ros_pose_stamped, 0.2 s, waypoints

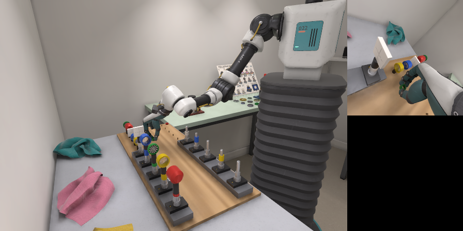R 454 -522 68, 0 0 -100, 6 -100 0, 9, tips 15 32 124, 25 54 126, 6 58 125, -10 41 57, -21 40 52. Base. Camera 1079 12 459, -78 -52 -34, -54 84 -4
pose: {position: {x: 0.4542, y: -0.5215, z: 0.0680}, orientation: {x: -1.000, y: -0.030, z: 0.000, w: 0.000}}
gripper: {position: 0.0090}
thumb: {thumb_x: 0.0148, thumb_y: 0.0322, thumb_z: 0.1243}
index: {index_x: 0.0245, index_y: 0.0544, index_z: 0.1258}
middle: {middle_x: 0.0059, middle_y: 0.0579, middle_z: 0.1250}
ring: {ring_x: -0.0095, ring_y: 0.0405, ring_z: 0.0574}
little: {little_x: -0.0213, little_y: 0.0403, little_z: 0.0521}
base: {forward: 0.0000, left: 0.0000, turn_left: 0.000}

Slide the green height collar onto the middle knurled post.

pose: {position: {x: 0.4538, y: -0.4754, z: 0.1102}, orientation: {x: -0.984, y: -0.178, z: 0.000, w: 0.001}}
gripper: {position: 0.0000}
thumb: {thumb_x: 0.0168, thumb_y: 0.0471, thumb_z: 0.1203}
index: {index_x: 0.0225, index_y: 0.0464, index_z: 0.1228}
middle: {middle_x: 0.0058, middle_y: 0.0508, middle_z: 0.1220}
ring: {ring_x: -0.0105, ring_y: 0.0415, ring_z: 0.0564}
little: {little_x: -0.0211, little_y: 0.0405, little_z: 0.0520}
base: {forward: 0.0000, left: 0.0001, turn_left: 0.000}
